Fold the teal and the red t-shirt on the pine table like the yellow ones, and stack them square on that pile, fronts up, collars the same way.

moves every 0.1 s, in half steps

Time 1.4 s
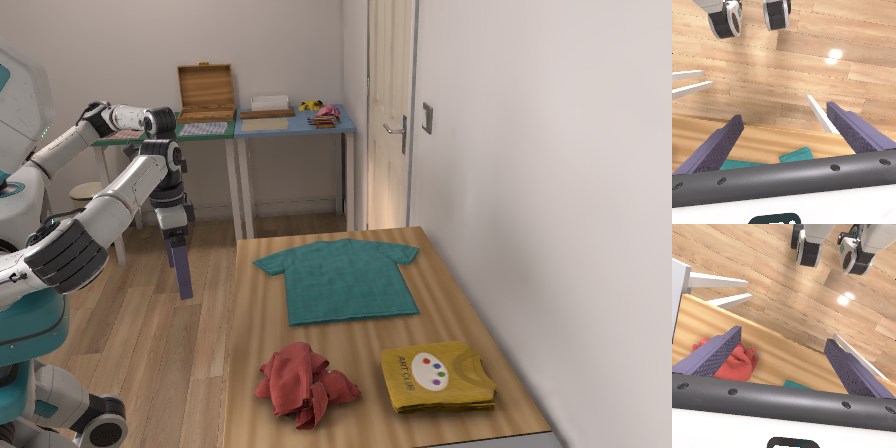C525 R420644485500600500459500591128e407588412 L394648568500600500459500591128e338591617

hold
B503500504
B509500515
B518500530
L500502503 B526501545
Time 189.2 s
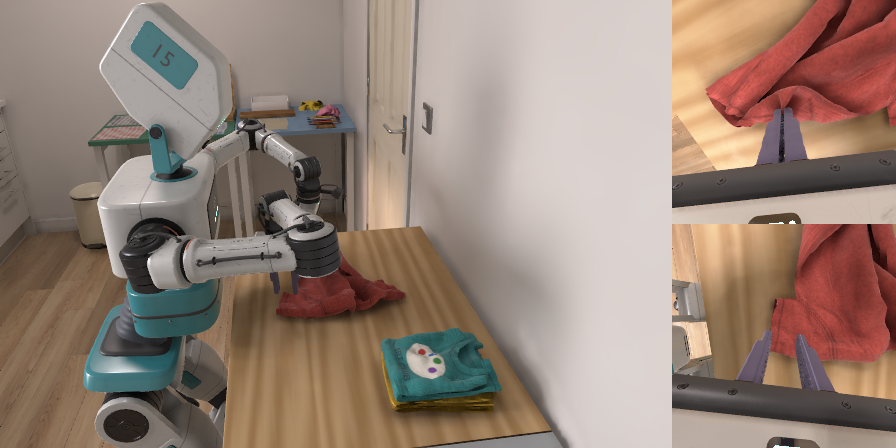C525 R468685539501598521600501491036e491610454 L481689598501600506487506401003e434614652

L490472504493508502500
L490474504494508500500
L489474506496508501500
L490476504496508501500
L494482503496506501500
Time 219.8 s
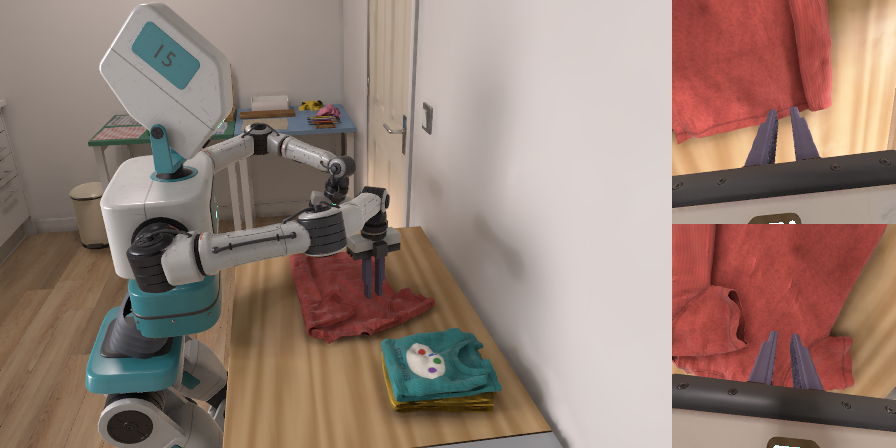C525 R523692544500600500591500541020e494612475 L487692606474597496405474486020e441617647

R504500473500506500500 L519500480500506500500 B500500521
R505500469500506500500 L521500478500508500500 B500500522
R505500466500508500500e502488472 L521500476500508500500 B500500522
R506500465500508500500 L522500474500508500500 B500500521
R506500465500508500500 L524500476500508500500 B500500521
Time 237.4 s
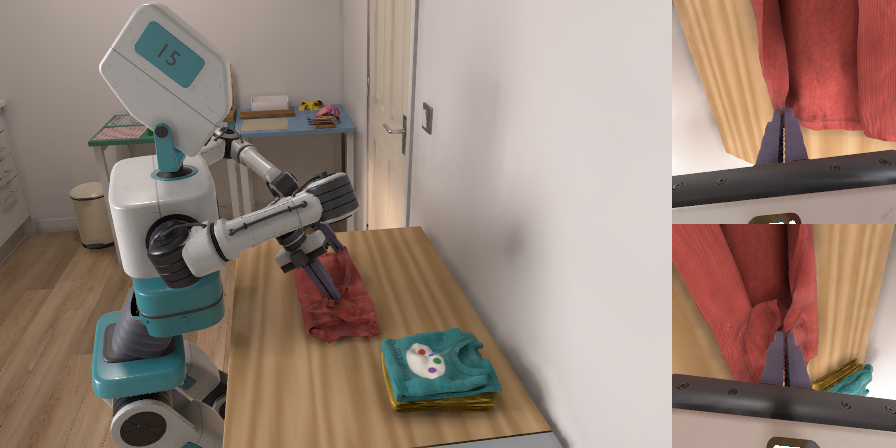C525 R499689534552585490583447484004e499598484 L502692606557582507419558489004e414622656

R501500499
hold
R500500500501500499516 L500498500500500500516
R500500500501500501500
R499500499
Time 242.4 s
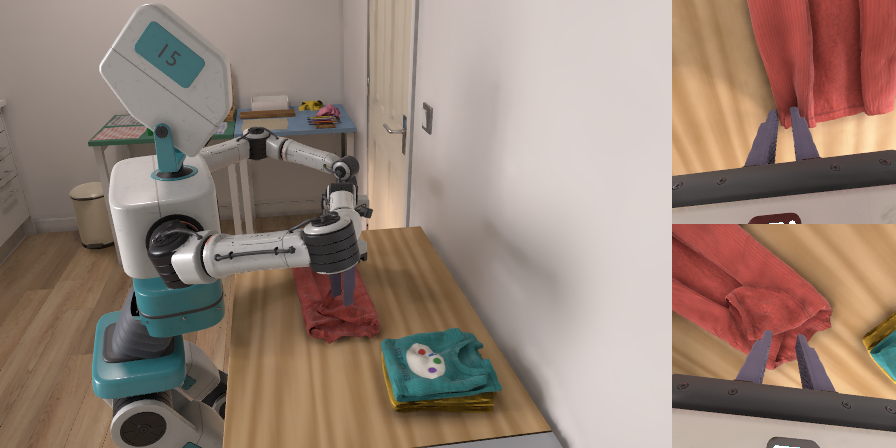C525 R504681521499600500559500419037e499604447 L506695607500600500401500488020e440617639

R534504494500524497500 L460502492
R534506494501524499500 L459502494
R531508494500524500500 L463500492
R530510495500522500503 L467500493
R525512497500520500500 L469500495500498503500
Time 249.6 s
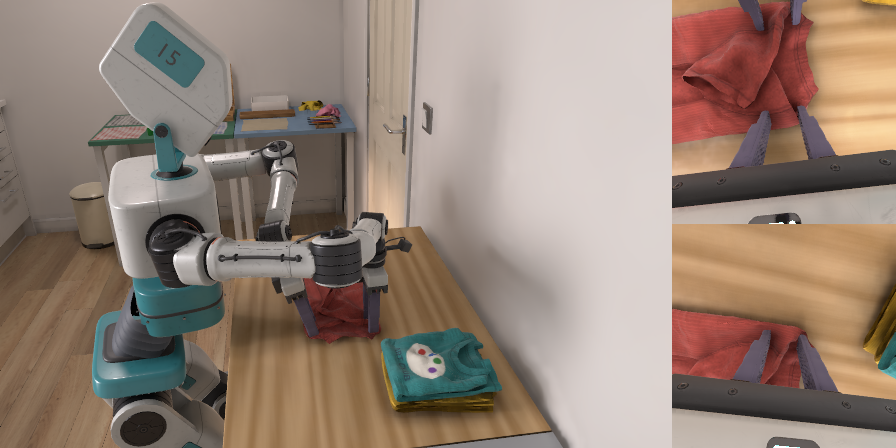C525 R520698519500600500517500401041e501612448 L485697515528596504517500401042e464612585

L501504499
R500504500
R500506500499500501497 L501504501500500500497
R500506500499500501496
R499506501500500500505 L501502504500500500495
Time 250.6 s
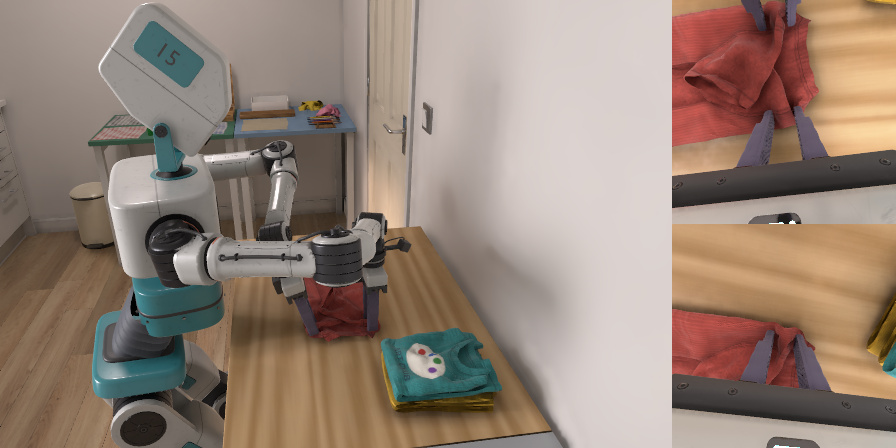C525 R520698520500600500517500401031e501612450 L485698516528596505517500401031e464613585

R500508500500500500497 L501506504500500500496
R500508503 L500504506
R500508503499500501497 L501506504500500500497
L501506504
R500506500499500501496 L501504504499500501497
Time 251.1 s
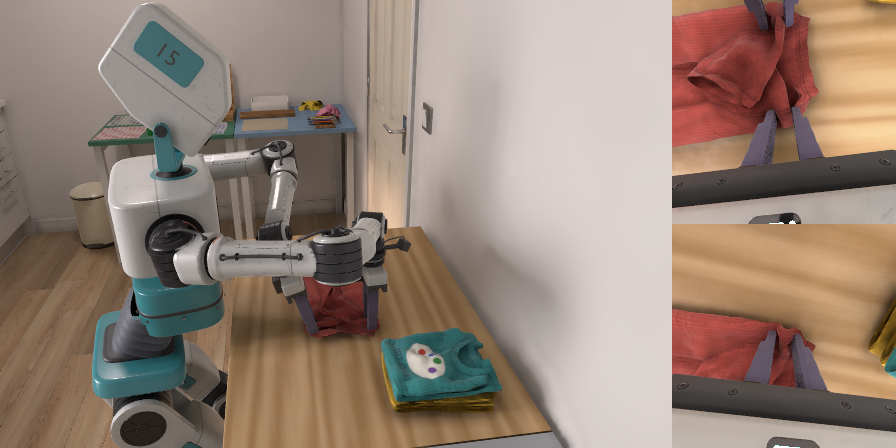C525 R520698521500600500517500402025e501612450 L485698517528596505517500401025e464613586

R500508503 L500506506
R500508503500500500497 L500506506500500500497
R500506503 L500504506
R500506503500500500496 L501504504501500501496
L500506506
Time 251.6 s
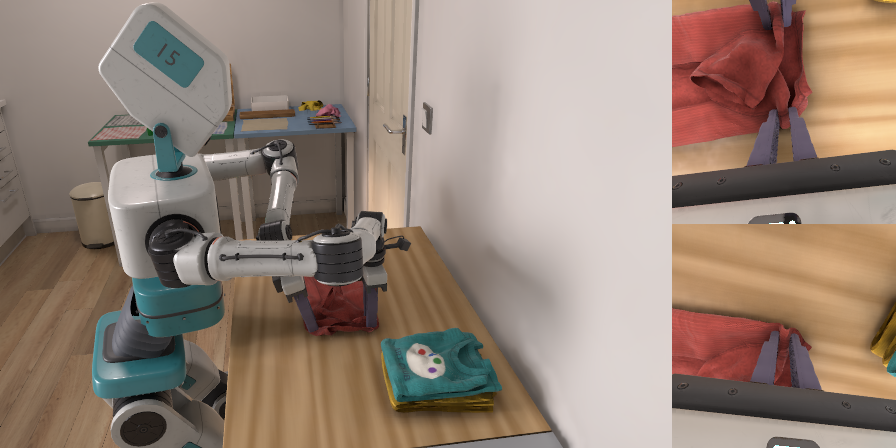C525 R520698522500600500518500402017e501612451 L485698518527596505517500401016e464613587

R500506503499500501492 L500504503500500500492
R500506503499500501492 L500504503500500500492
R500506500500500500495 L501506501
R500506500500500500495
hold
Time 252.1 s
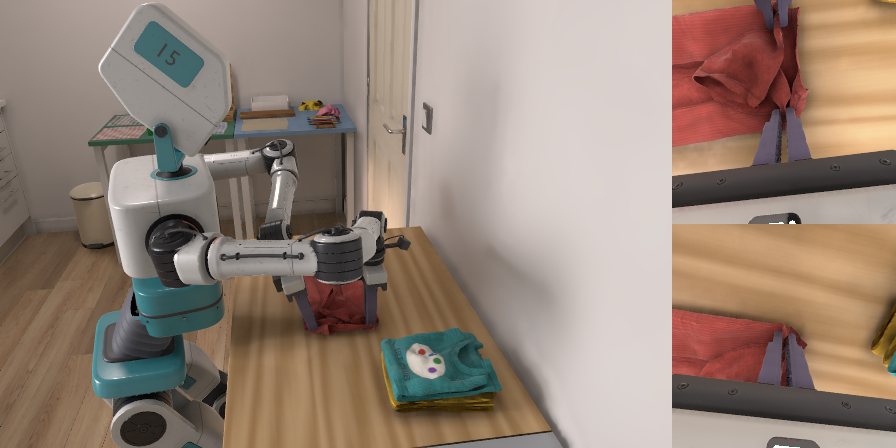C525 R520698522500600500517500402007e502612451 L485698518527596505517500401008e464613587

L501506501
R500508500
hold
hold
L501508501
hold
hold
L501506501
hold
hold
hold
L501508501
hold
L501506501
hold
hold
hold
L501508501
hold
hold
L501506501
hold
hold
hold
L501508501
hold
hold
L501506501
R500510500
hold
R500508500
L501508501
hold
hold
hold
L501506501
hold
hold
L501508501
hold
hold
L501506501
hold
hold
L501508501
hold
hold
L501506501
hold
hold
L501508501
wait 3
R499498501 L501498504
R499488504 L500488506
R500480506 L500480506
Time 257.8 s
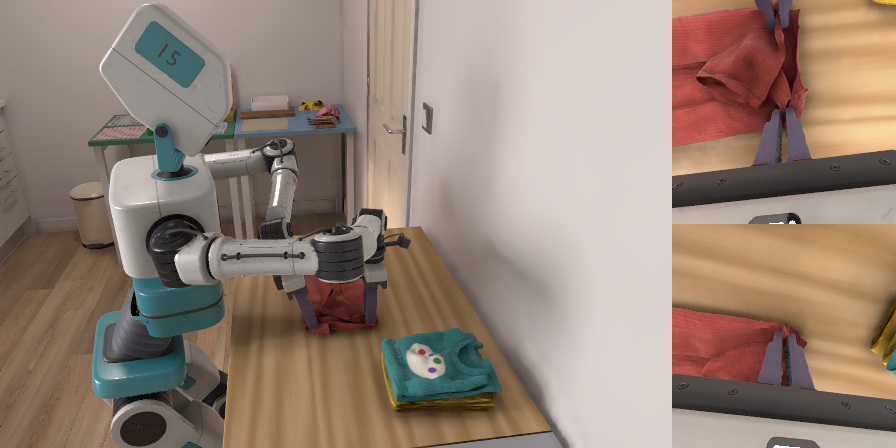C525 R520697523500600500518500402007e502612452 L485696519527596505517500401008e464612588

R499474507 L499476507
R497474509 L497474509
R497474511 L499472510
R499472513 L499472513
R499470516 L496472516
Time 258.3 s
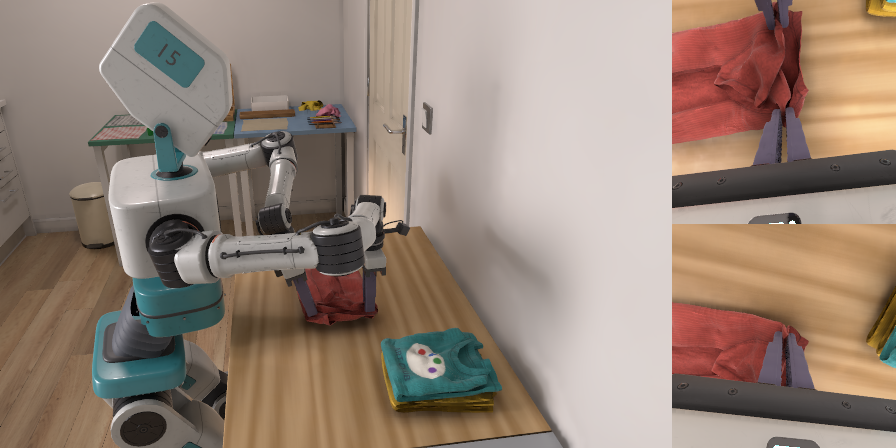C525 R519689525500600500518500402007e502609453 L484689522527596505517500401008e463608591

R496470518 L496472518
R495470520 L496470521
R496470521 L495470523
R495470526 L496470524
R495472528 L493472527
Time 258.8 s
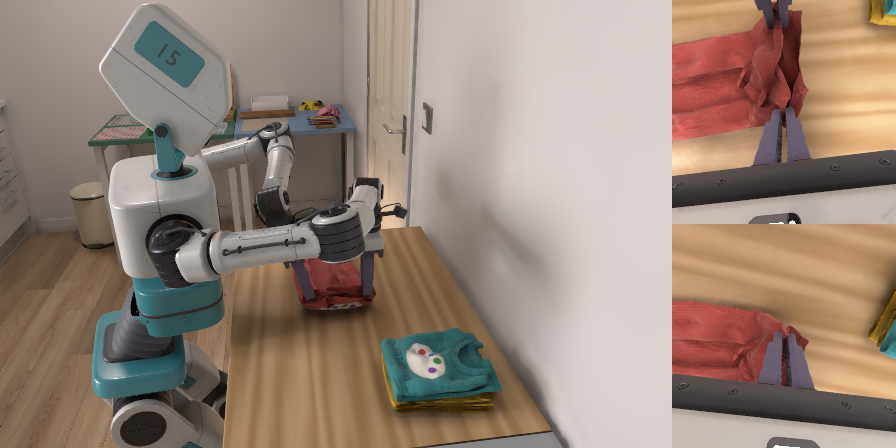C525 R518681531500600500517500402007e502605458 L483680528527596504517500401008e461603598

R495472531 L493472530
R492472534 L493472533
R492474537 L494474535
R494476538 L492476540
R492478540 L491478541
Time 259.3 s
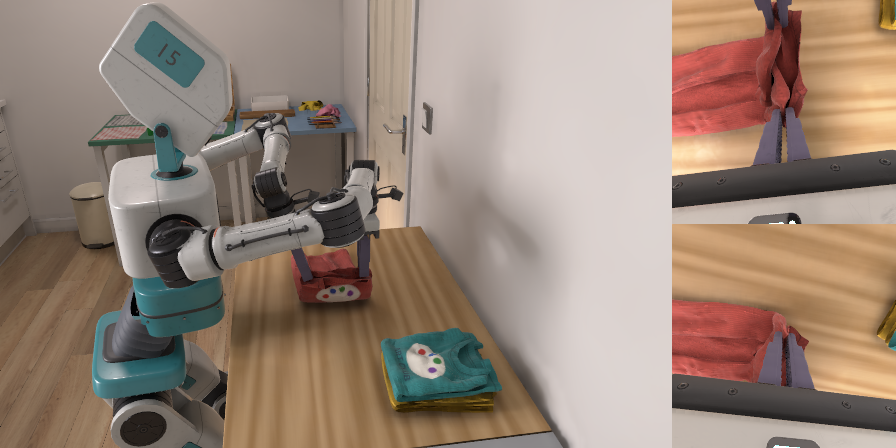C525 R516674541500600500517500402007e502602467 L481673538528596504517500401008e457600608

R492480543 L491480541
R491482544 L492484543
R491484544 L492486545
R491488544 L491488544
R491492547501500499500 L491492544501498501500
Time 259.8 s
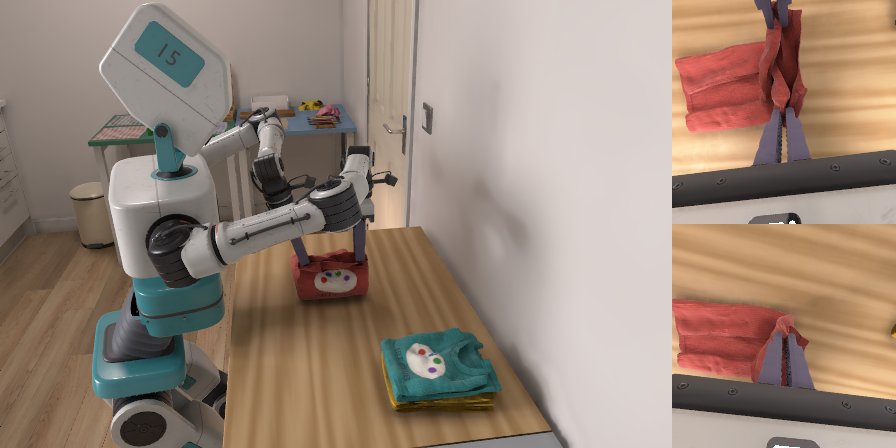C525 R514669553500600500518500402007e501600478 L479669549527596504517500401008e451598620

R491496547 L491494544
R491498544 L491498544
R492500543 L491502544
R492504543 L491506544
R491508541 L491508541
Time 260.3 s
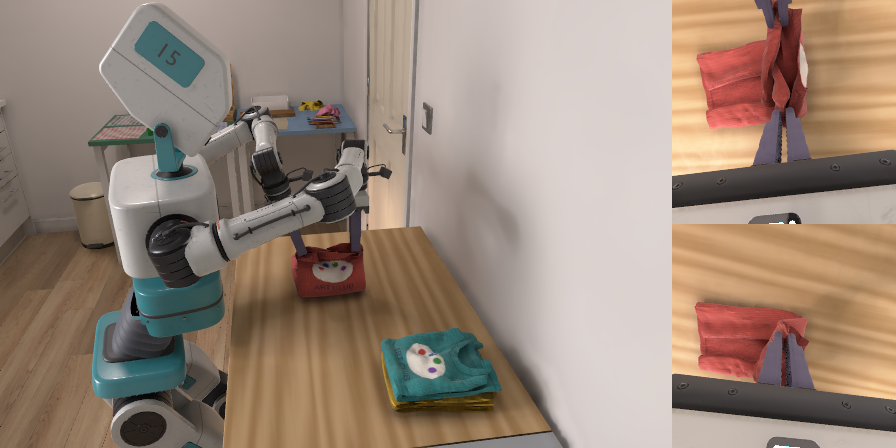C525 R512669565500600500517500402007e498601490 L477669562527596505518500402008e444599631

R492510540 L492510537
R494512538 L494512535e474506530
R495514534 L494514535e472508532
R495518531 L493516533e474510530
R495520528 L495520528
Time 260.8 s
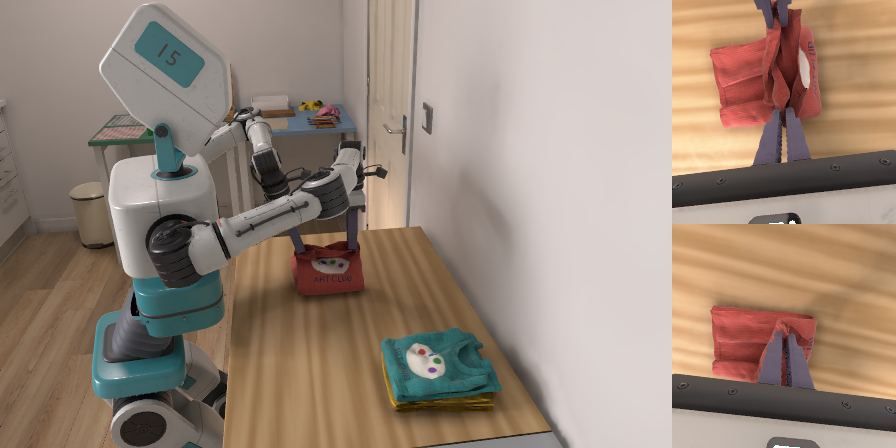C525 R510673575500600500517500402007e495604501 L475673571527596505518500402008e437602639

R495520526 L495522526
R495520523 L495522523
R495522523 L496522521
R497522520 L496524518
R497524517 L496524516
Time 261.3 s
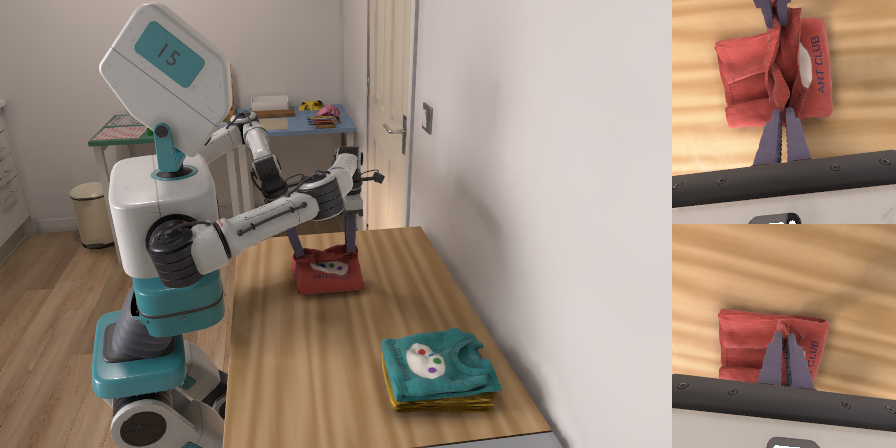C525 R509679581500600500517500402007e493608507 L474679577527596505518500402008e433606644

R497524514 L497522514
R497524511 L497522511
R499522510 L497522509
R499522507 L499522507
R499520507 L499522507
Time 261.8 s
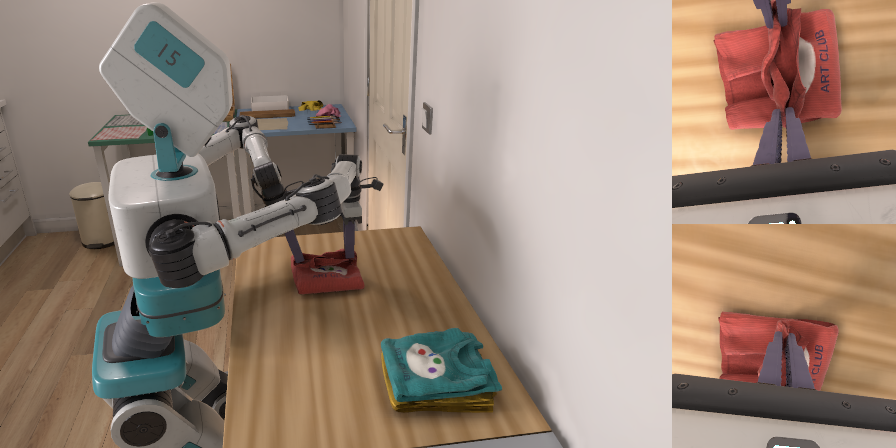C525 R509685584500600500517500402007e491611510 L474686579527596505518500402008e431610646

R499518504 L499520504
R499512501
hold
L500500500
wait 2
R501500501500500500513 L499500501499500499512
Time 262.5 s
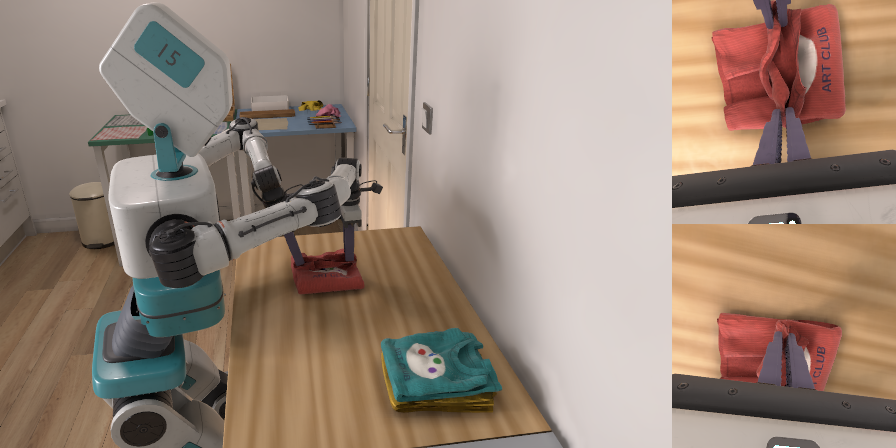C525 R508687584500600500517500402007e491613511 L473687580527596505518500402008e431612646

R500500503
L500502503
R499502504 L499502504
R499502504 L499502504
R497502506 L497502506
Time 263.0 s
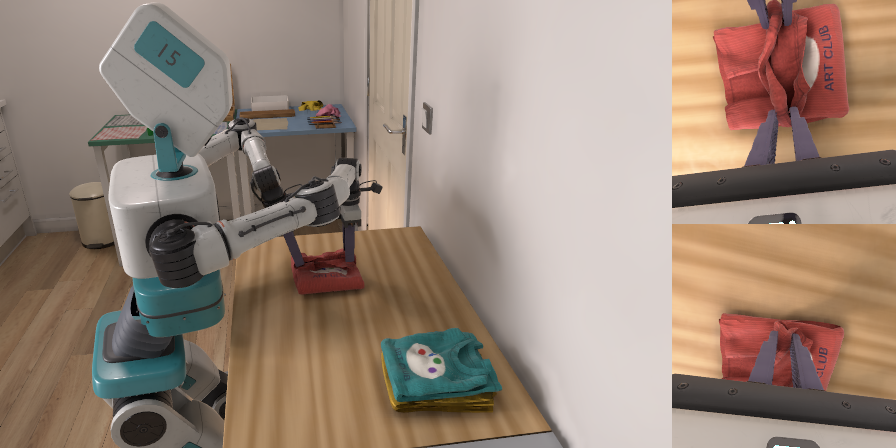C525 R508688585500600500518500402020e491613512 L473688581527596505518500402020e429612647

R499502507 L499502507
R499502510 L497502509
R499504513501500501500 L497504511501500501500
R496504516504500501500 L496506516504498501500
R495506523509500503500 L496506521507498501500
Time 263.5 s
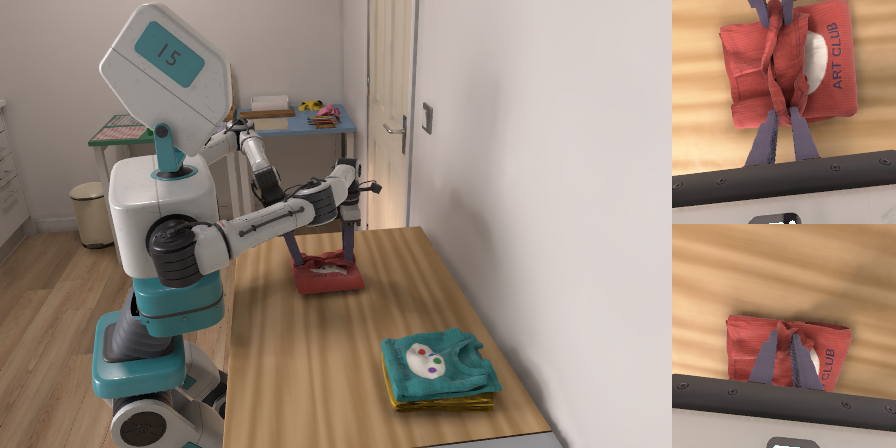C525 R507689588499600502518502402020e489614514 L472689584527596507518502402020e427613649

R495506526511500503500 L496504524510498501500e499492501
R496506527513500501500 L495504528510496501500e499490499
R495504528513500501500 L495506528511496503500
R495504528511500503500 L496504530510498501500
R495502528511500503500 L496502530510498501500
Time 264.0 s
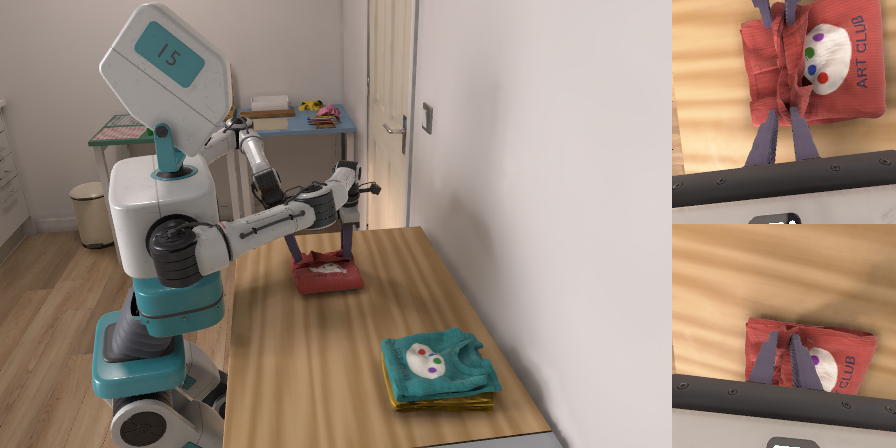C525 R506690596497599513517513402020e489617515 L471690592525595516521511403020e427612649

R495502528513500501500 L495502528509496503500
R495502528513500501500 L493502527509496503500
R495500528511500503500 L495502528510498501500
R495500528511500503500 L495502528510498501500
R495500528511500503500 L493500530509498503500
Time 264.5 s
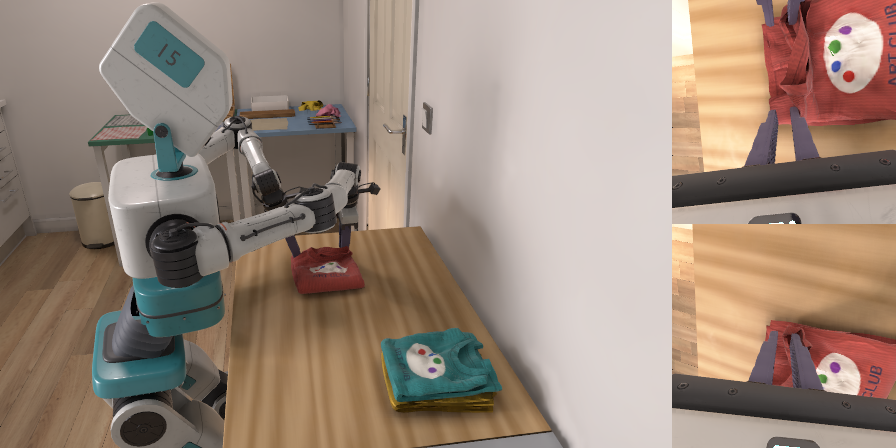C525 R505690604495597524517524405020e489619515 L470691600523594525523520405020e425611650

R496500530511500503500 L493500530509498503500
R493500530511500503500 L495502531510496501500
R492502531513500501500 L495502531510496501500
R493502533513500501500 L495500531509498503500
R493500530513500501500 L495500528507498501500e490494504
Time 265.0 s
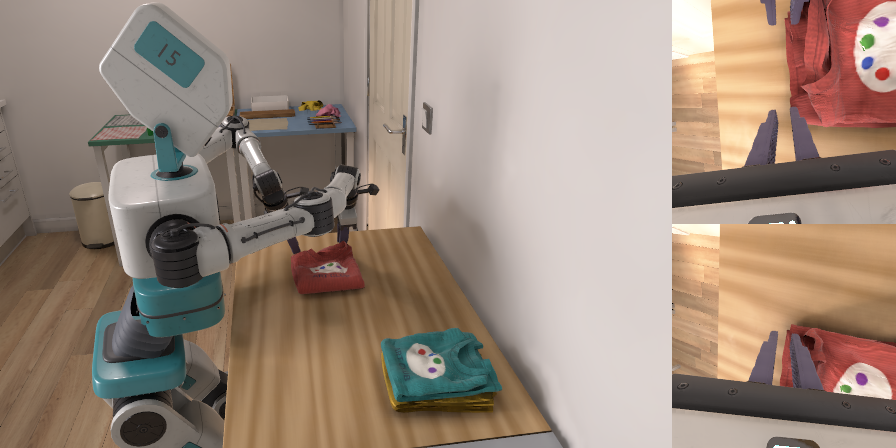C525 R503690612494594535516535408020e488621516 L468691608521592533525528407020e423612651

R496498518 L496500518506498500500e496492501
R500500506
R499500501501500501500
R500500500
hold
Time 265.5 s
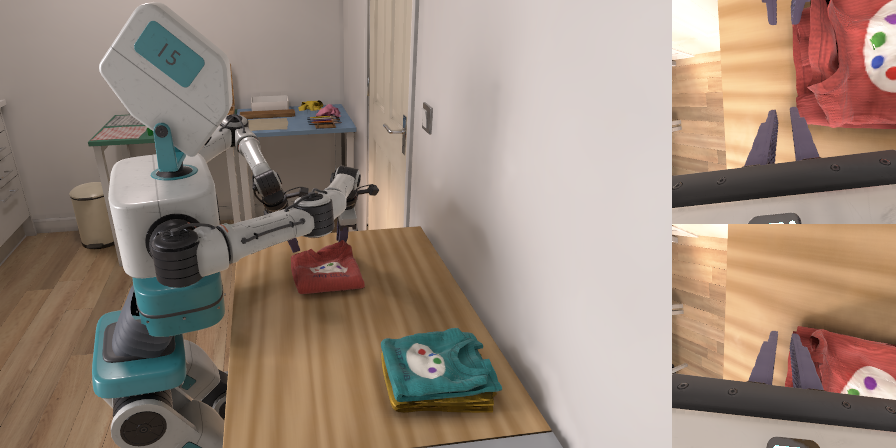C525 R503690614493593537516538409020e488622516 L468691610521591535526530408020e422611651

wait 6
R501500499 L501500499
R506500497 L504500499 B500500502
R507500496500502500500 L507500498500502500500 B499500506
R508500494 L510500498 B498500510
R511500494500502500500 L513500496500502500500 B497500514
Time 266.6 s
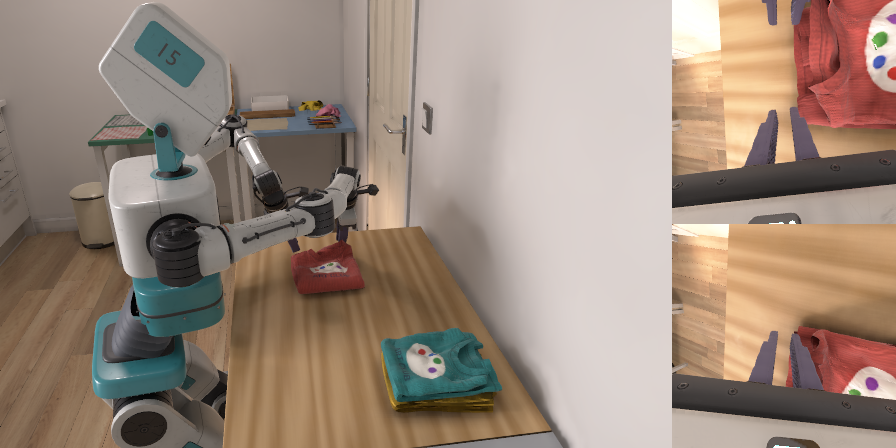C525 R502690615493593537517538409020e488622517 L468691610520591535526530408020e421610651

R517500491500504500500 L515500493500504500500 B497500517
R522500485500504500500 L520500491500506500500 B496500519
R527500481500506500500 L527500490500506500500 B496500520
R529500478500506500500 L529500487500506500500 B496500521
R534500477499508499500 L531500485500508500500 B496500521
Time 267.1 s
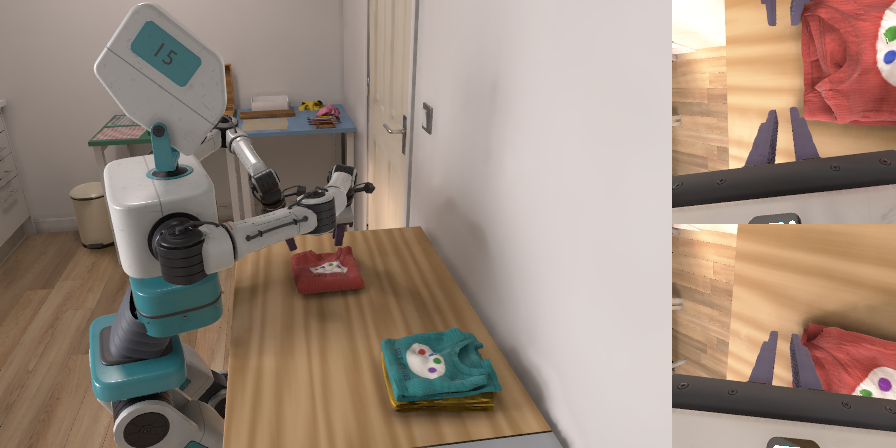C525 R500690617492593537519538409020e490622519 L465691612519591536528530409020e414610650

R532500475500508500500 L529500484500508500500 B496500521
R531500474500508500500 L529500484499508499500 B496500520
R531500474500506500500 L531500483499508499500 B496500518
R529500475500506500500 L529500484500506500500 B497500515
R528500477500506500500 L525500485500506500500 B498500512
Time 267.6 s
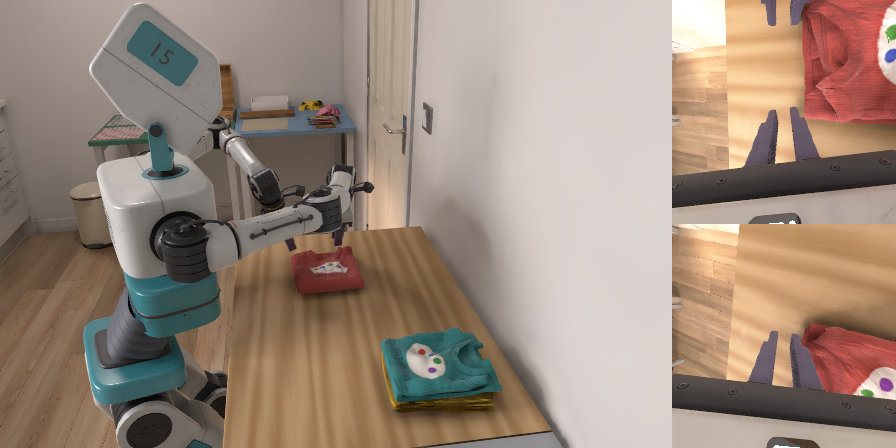C525 R500690618492593537520538409020e493621519 L465691612519592535529529409020e409611647

R525500480500506500500 L521500487500506500500 B499500509
R518500484500506500500 L515500490500504500500 B499500505
R514500486 L513500490500504500500
R510500487500502500500 L511500491
R508500491500502500500 L508500494500502500500
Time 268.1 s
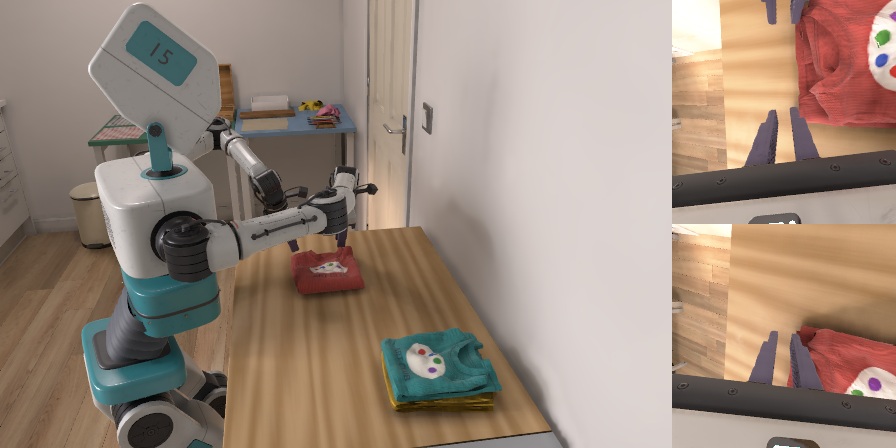C525 R502690615493593537517538409020e496620516 L467691610520592535526529408020e411611645

L503500497500502500500
R501500499
hold
hold
hold
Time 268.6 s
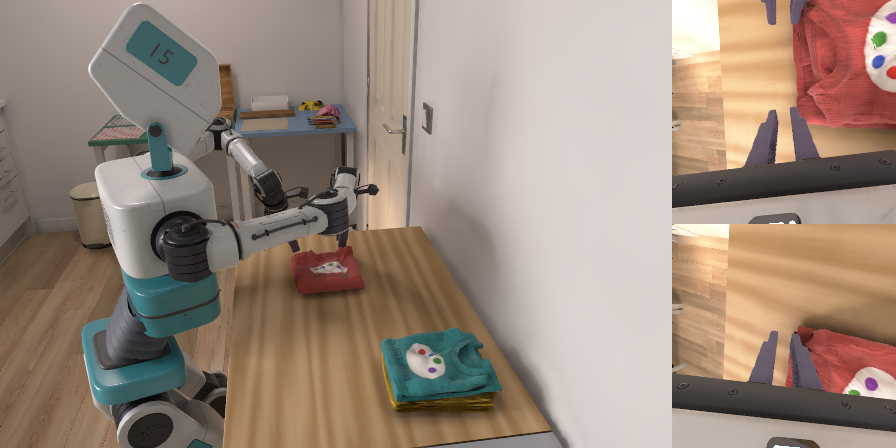C525 R503690614493593537517538409020e496620515 L468691610520592535525529408020e411611645

R500484500497500500503 L500492497499502499504
R500468500496502499505 L500482494497502500508
R499458499493502499500 L500478492494502500500
R499458496490502499508 L500478492493504499512
R501460496489502497500 L500478489493504499500
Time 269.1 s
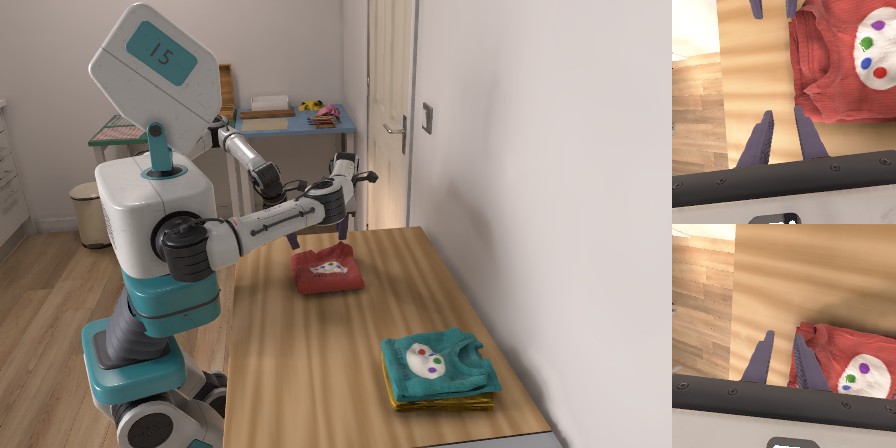C525 R503681613495595531516532406030e494615518 L468686608522593530523525406032e409609646

R501464493489502497508 L503480486493504499505
R503474489486502497500 L503488483491504497500
R503482483483502497511 L503494483490504499505
R504488473480502497500 L503498480487504499500
R506490465480502497504 L505500477489504497505
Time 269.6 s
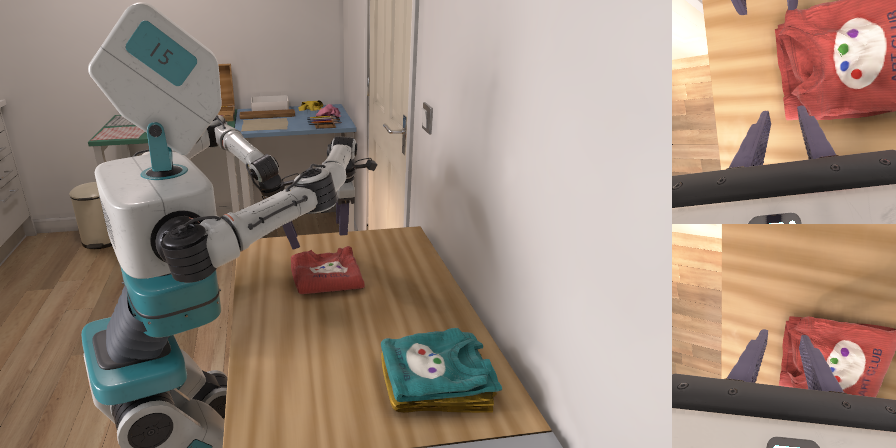C525 R504675608497599517514517402053e489610524 L469683603524595520520516403047e406609647

R506494465482500496500 L505504477489506497500
R507500470483500497500 L505506477486506497503
R505508477486500497500 L505506477486504497500
R503514483489500497500 L508508477487504499503
R503518486489500497500 L507510479487504499500
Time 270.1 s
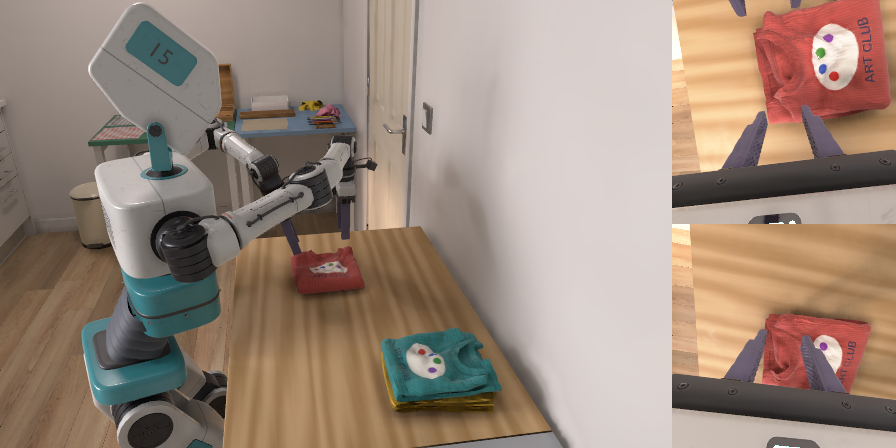C525 R505677602500600503514503401053e486610526 L470685597526596508516504401053e404612648

R503518489490500499500 L505510483490504499500
R500512494 L503506489
hold
L501500499499500499500
hold
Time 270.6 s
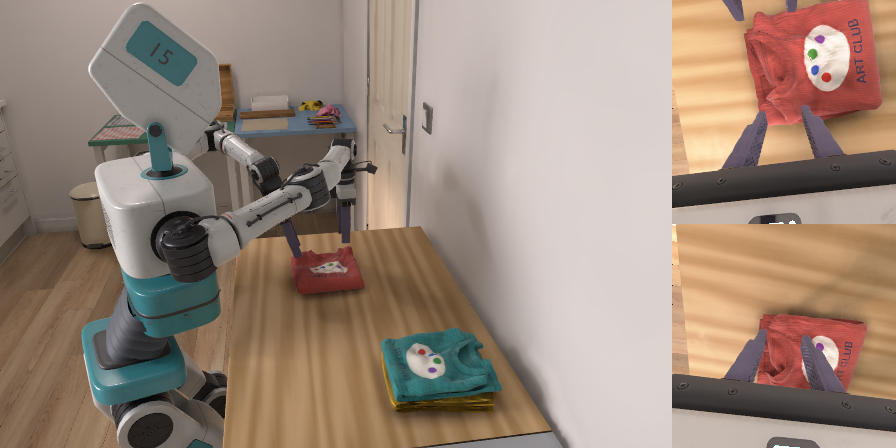C525 R505679600500600500515500401053e485611528 L471686595527596504514500401053e404613649

hold
R501510501500500497503 L500506500
R500522503 L499512501
R499532504499500496500 L499516501499500499500
R500534503499500496500 L497518500497500497500
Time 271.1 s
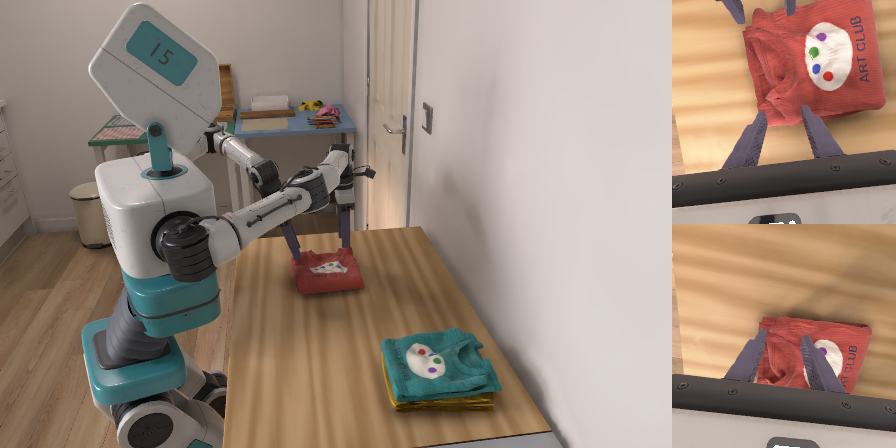C525 R505684601502600499514499401053e485613529 L471689595528596503514499401053e403615649

R500536503500498494500 L499520501497500497500
R501538504500498494500 L499520501497500497500
R501538504498500493500 L499520501e494504503
R499536504498500493500 L500518500499500499500
R500530503 L500516500499500499500
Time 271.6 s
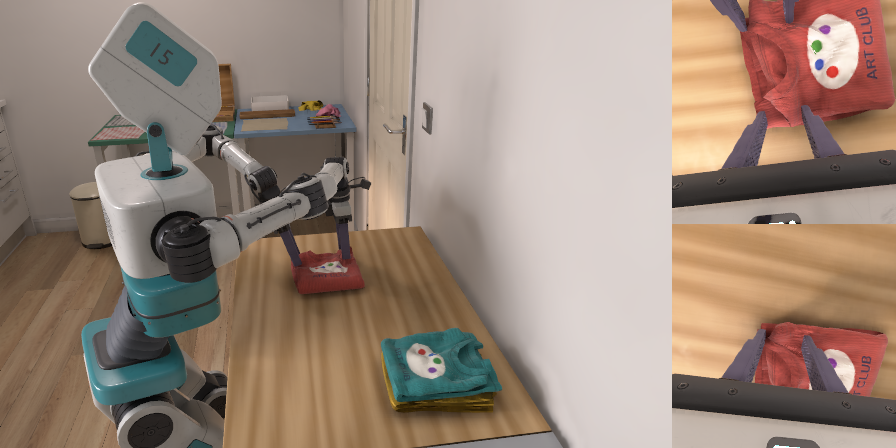C525 R505694602508600498515497401056e484617530 L470694595530595501514497401053e402617650

R500526503500500497500 L500514500499500499500
R500514503 L500508500499500499500
R499504501
hold
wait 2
R500502500 L500502500
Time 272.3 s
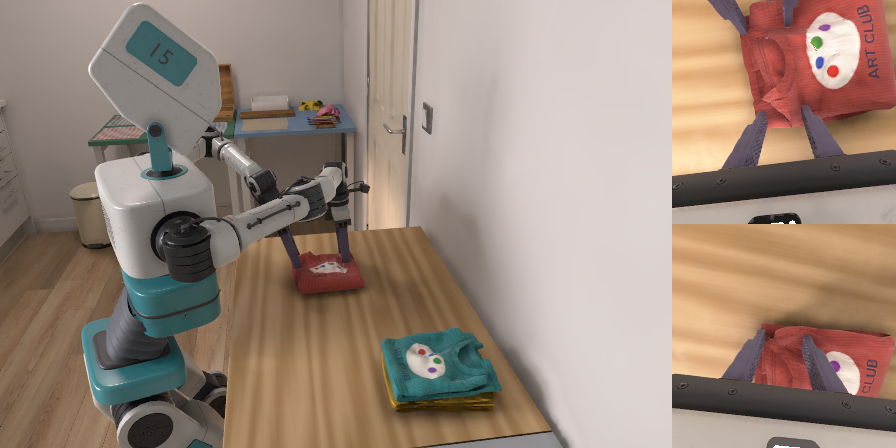C525 R505696602509600498515497401056e483619531 L470696595531595500514496401053e401618651

R500506500 L501504501
L501504501
R500504500 L500504500
R500504500 L501504499
R503506500 L503504500
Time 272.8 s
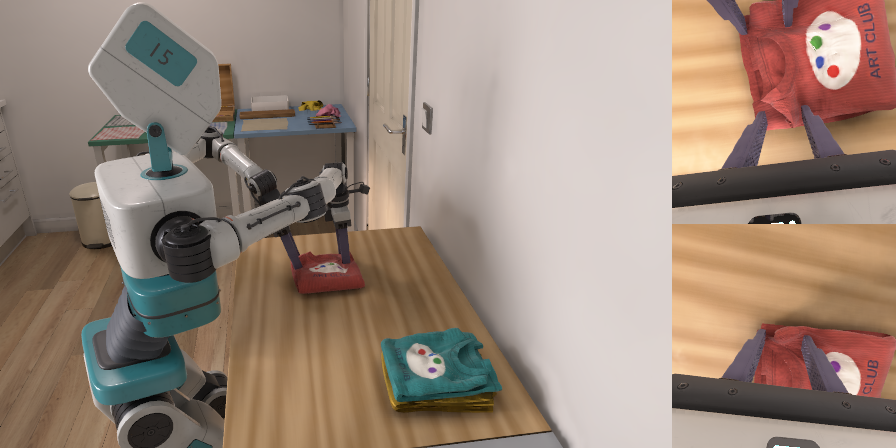C525 R505697602509600498515497401056e483620531 L471697595531595501514496401053e401619650

R503506500 L501504501
R500506500500500500497 L500504500500500500497
R501506499 L501504499
R501508496500500500494 L501504499500500500494
L503504497
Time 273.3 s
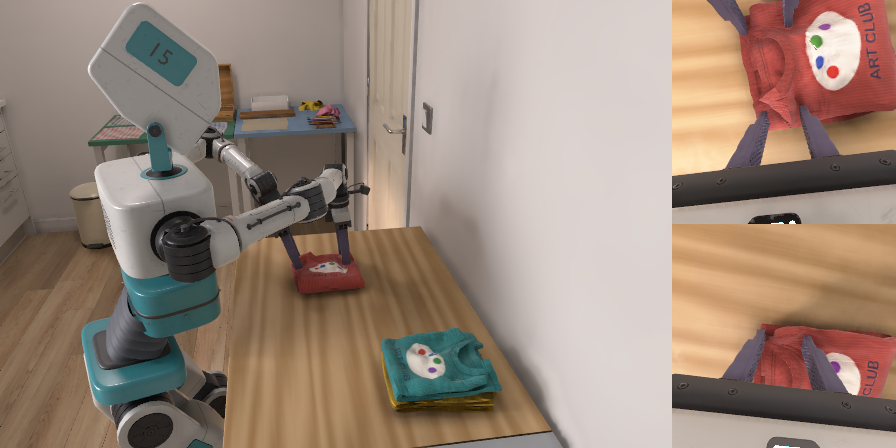C525 R505697602509600498515497401050e483620531 L471697595531595501514496401047e402619650

R503506494500500500490 L501506496500500500497
R501508496 L501506496
R501508496500500500496 L501506496500500500496
R501508493 L501506496
R501508493500500500495 L501506496499500501496
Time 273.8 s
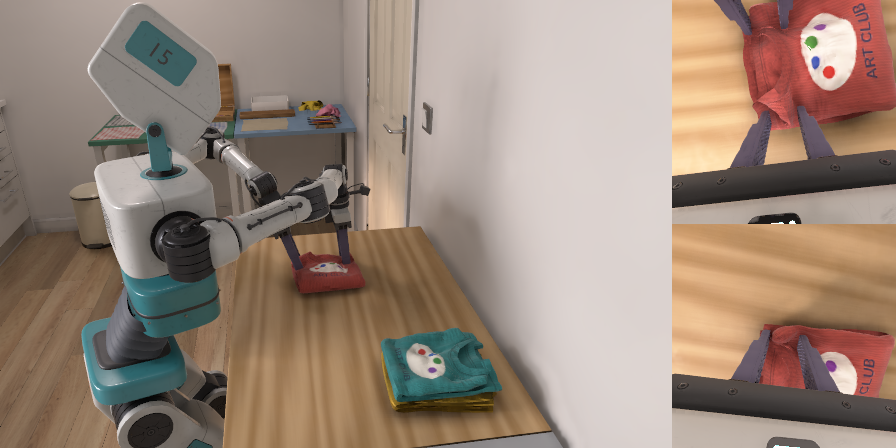C525 R506697601509600498515497401039e485619529 L471697594531595501514496401037e403619650

R501508493 L500506494
R503508494499500501496 L501508496500500500496
R501508493 L500508494
R501508493500500500495 L500508494499500501496
R501508493
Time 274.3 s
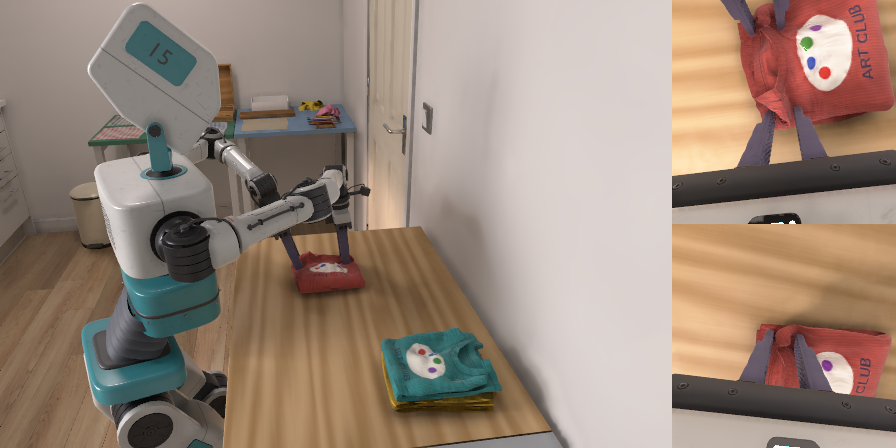C525 R506697600509600499515497401032e486619528 L471697593531595501514496401030e404620649

R501508493497500500495 L500508494499500501496
R501508493
R501510493500500500495 L500508494499500501496
R501508493500500500500 L500508494
R501508493499500501494 L500508494500500500496
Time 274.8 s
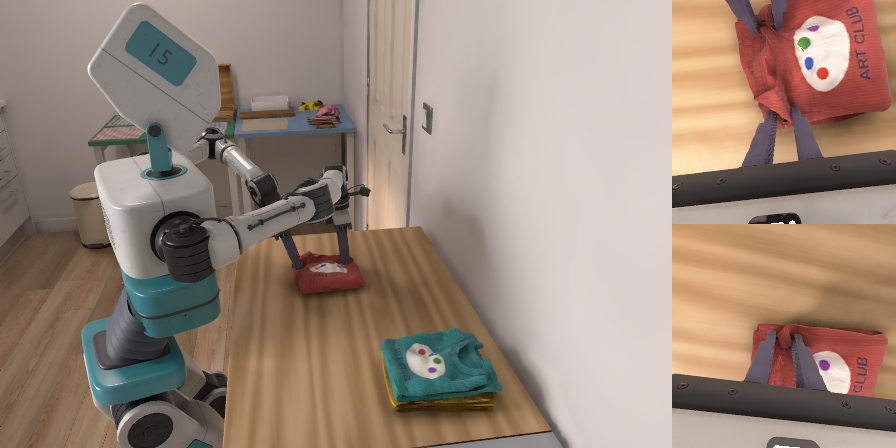C525 R506697599509600499515497401022e488618526 L472697592531595501514496401021e404620649

R501508493 L500508494
R503508491500500500494 L500508494499500501495
L500508494
R503508494497500500491 L500508494499500501491
R503508494497500500491 L500508494499500501491
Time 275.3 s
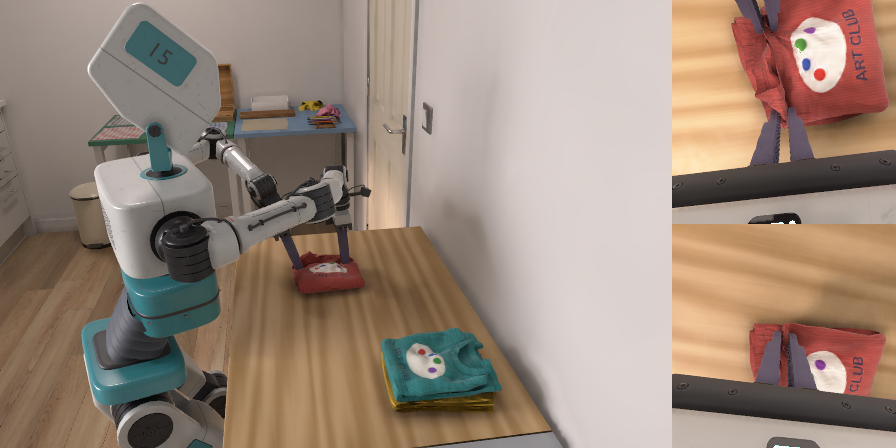C525 R506697598509600498515497401010e488618525 L472697591532595501515496401012e405620649

R501510496500500500495 L500510497499500501494
R501508496500500500495 L500508497499500501494
R503508497 L499508499499500501495
L499508499499500501495
L499508499499500501495
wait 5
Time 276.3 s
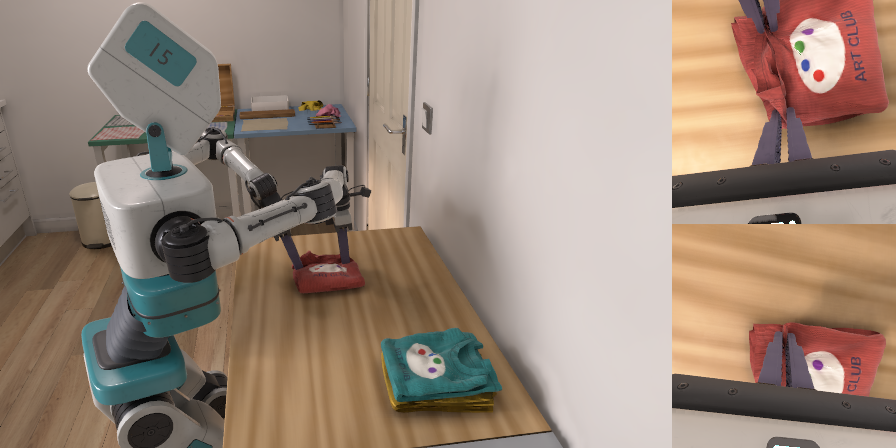C525 R506697597509600499515497401006e489618525 L472697591532595501515496401009e405620649

R500502500499500499516
R500500500497500497526
R501500501497498497500
R500498503497498497536
R500496503497500497500
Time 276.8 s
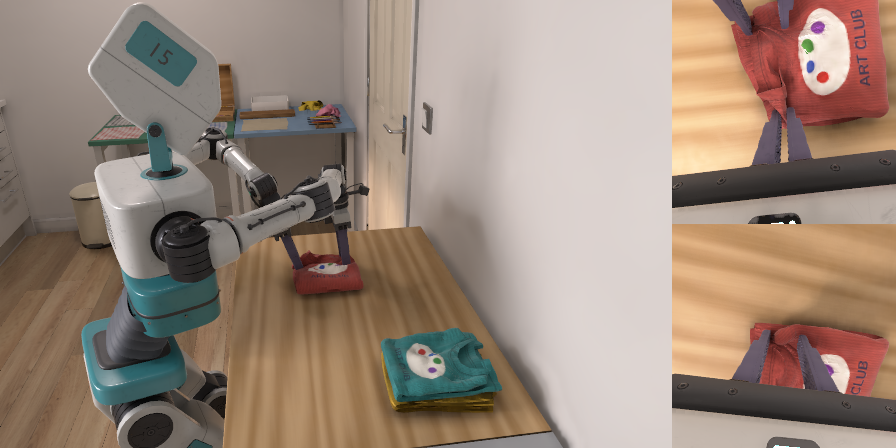C525 R506696598511599497516495401042e488617526 L472697591531595501515496401009e405620649

R500494506497500497508
R499494507499500496500
R497496509498500493503
R499496507498500493500
R497496509498500493500
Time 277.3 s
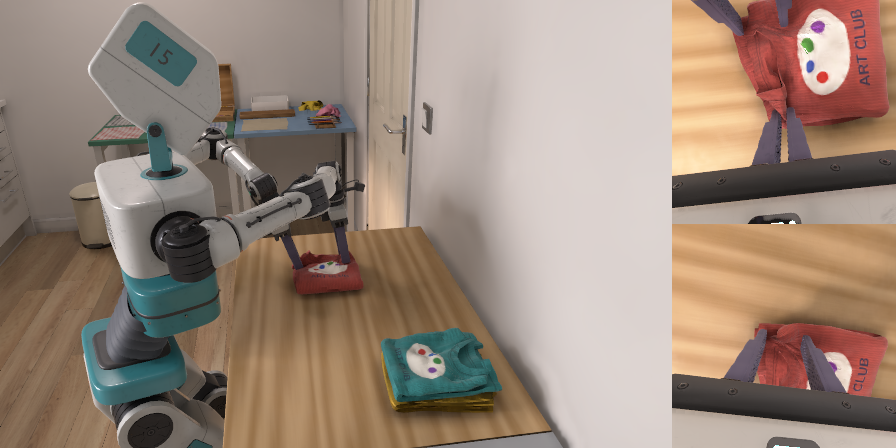C525 R505695600516599495515493401053e485617529 L472697591532595501515496401009e405620649

R497496509498502493500
R497498509498502493500
R499498507500500494500
R500500503
hold
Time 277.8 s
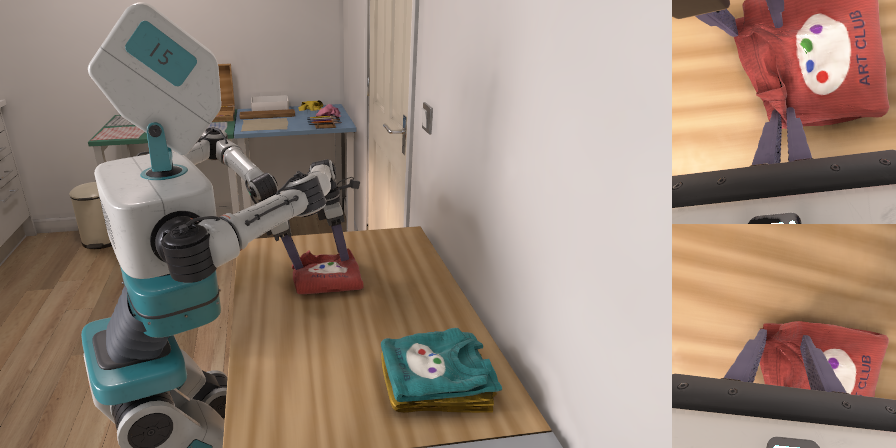C525 R505694601521598494515491401053e482616531 L472697591532595501515496401009e405620649

hold
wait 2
R501504501
R503508503
R503510503
R504510501
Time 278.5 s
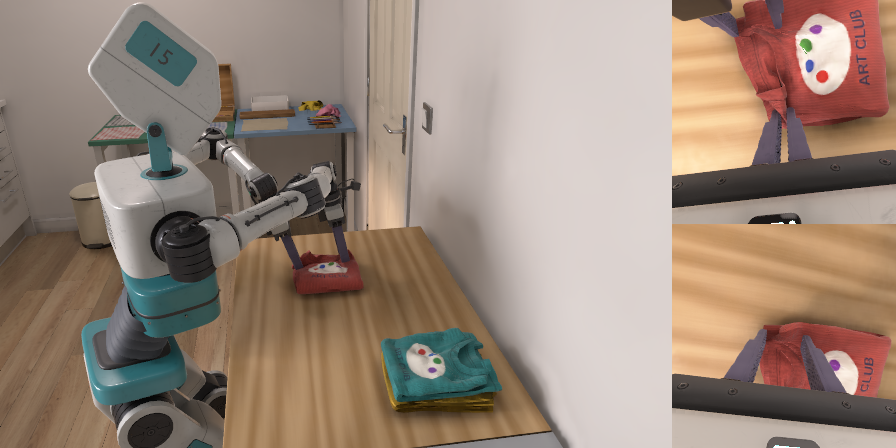C525 R505696601520598494514491401053e482617532 L472697591532595501515496401009e405620649

hold
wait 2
R500502500
R500504500
R501506501
R503506500
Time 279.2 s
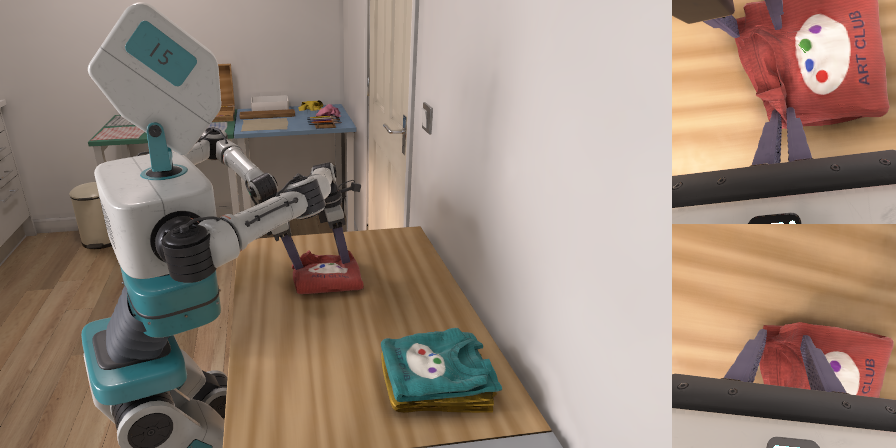C525 R505697602520598494514491401053e482618532 L472697591532595501515496401009e405620649

hold
R501506499
hold
R503506500
R503506500499500501497
R501508499
R501508496500500500493
